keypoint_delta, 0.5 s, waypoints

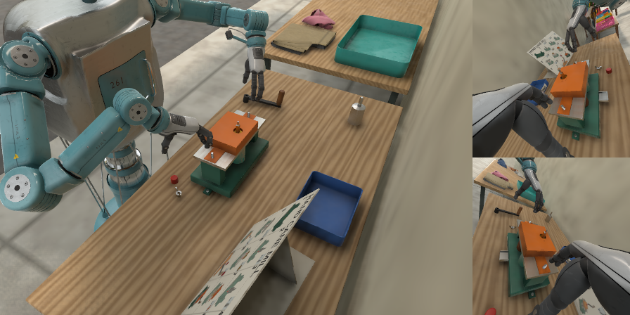R -126 607 682, 1 98 18, 96 -6 27, 96, tips 15 -18 120, 21 95 127, 4 98 126. L 54 607 971, -14 99 -10, -27 5 96, 96, tips 15 17 120, 21 -98 126, 4 -99 125. Base. Camera 797, 1 69 72, 100 -1 0

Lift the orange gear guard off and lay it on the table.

R521506501542491565491495486t500520504i500488498m500485500 L503505483465492432508496513t500481504i500514500m500516500
